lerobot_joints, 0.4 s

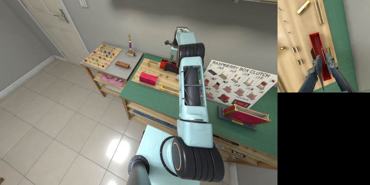R joints -19 69 -13 40 11 60 100, 757 175 126, 21 0 -98, 98 2 21, 16. Torso joints 399. Base. Camera -18 163 720, 48 21 -85, 40 -91 0
{"j1.pos": -19.1, "j2.pos": 68.7, "j3.pos": -13.4, "j4.pos": 39.9, "j5.pos": 10.8, "j6.pos": 60.3, "j7.pos": 100.1, "grip.pos": 12, "t1.pos": 399.0, "forward.pos": 0.0, "left.pos": 0.0, "turn_left.pos": 0.0}

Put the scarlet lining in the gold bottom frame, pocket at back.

{"j1.pos": -19.1, "j2.pos": 68.7, "j3.pos": -13.4, "j4.pos": 40.0, "j5.pos": 10.9, "j6.pos": 60.3, "j7.pos": 100.1, "grip.pos": 1, "t1.pos": 399.0, "forward.pos": 0.0, "left.pos": 0.1, "turn_left.pos": 0.0}
